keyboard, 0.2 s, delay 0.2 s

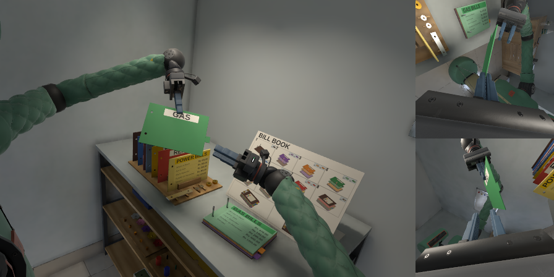R 66 325 735, -91 -27 32, -2 79 62, 25. L -73 245 866, 22 73 -64, 12 -67 -73, 1. Base. Camera 605, 4 36 93, 99 -10 0

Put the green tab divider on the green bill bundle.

L> a1 r2 s7 k2 e2 x1
